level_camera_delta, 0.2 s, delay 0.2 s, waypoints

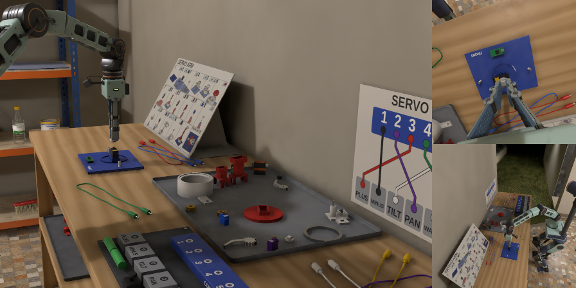R -332 437 1792, 0 100 -1, -37 1 93, 13. Base. Camera 540, 0 25 97, 100 -1 0

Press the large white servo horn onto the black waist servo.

R500506501500500500487 B500500500
